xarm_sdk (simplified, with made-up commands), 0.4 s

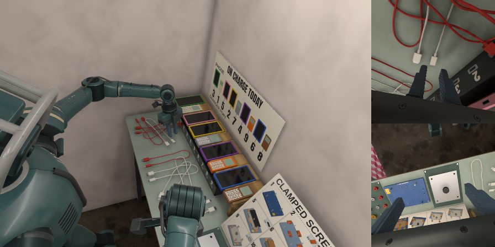R 362 -206 268, 0 0 -100, 0 100 0, 110. L 539 370 55, 10 -22 -97, 93 37 1, 23. Base. Camera 257 -405 866, 30 68 -67, 94 -33 9
right.set_servo_cartesian([361.9, -206.3, 267.6, 180.0, 0.0, -180.0])
right.set_gripper_position(850)
left.set_servo_cartesian([539.1, 369.8, 55.2, 179.6, 14.0, 111.7])
left.set_gripper_position(180)
base.move(0.0, 0.0, 0.0)

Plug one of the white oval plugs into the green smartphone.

left.set_servo_cartesian([539.8, 368.2, 23.0, 180.2, 13.5, 110.9])
base.move(0.1, 0.0, 0.0)
